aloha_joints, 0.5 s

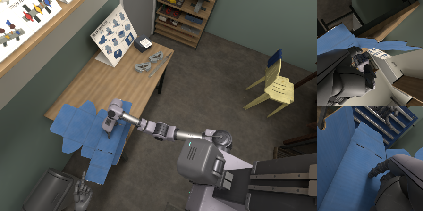R joints 60 -10 47 33 -98 -72, 658 -64 834, 0 2 -100, 4 100 2, 69, tips 15 -12 122, 25 100 126, 5 44 74, -11 40 66, -27 38 60. L joints 28 33 72 130 -74 102, 615 286 960, 28 -57 77, -27 73 63, 0, tips 33 -78 96, 30 -143 97, 5 -40 64, -11 -38 58, -27 -36 55. Torso joints 318. Base. Camera 334 120 1940, 10 -42 -90, -89 -44 10
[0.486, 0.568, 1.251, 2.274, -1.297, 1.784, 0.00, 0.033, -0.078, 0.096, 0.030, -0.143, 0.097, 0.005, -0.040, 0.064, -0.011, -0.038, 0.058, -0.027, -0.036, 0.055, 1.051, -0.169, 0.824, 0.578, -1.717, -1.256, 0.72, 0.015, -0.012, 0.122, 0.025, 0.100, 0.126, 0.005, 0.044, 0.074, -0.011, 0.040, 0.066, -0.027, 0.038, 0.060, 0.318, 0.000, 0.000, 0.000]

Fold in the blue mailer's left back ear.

[0.835, 0.339, 0.821, 1.776, -1.562, 1.631, 0.00, 0.033, -0.078, 0.096, 0.031, -0.143, 0.097, 0.005, -0.040, 0.064, -0.011, -0.038, 0.058, -0.026, -0.036, 0.055, 1.037, -0.169, 0.826, 0.574, -1.714, -1.265, 0.57, 0.014, -0.007, 0.124, 0.025, 0.091, 0.128, 0.005, 0.044, 0.074, -0.012, 0.040, 0.066, -0.027, 0.038, 0.059, 0.317, 0.000, 0.000, 0.000]
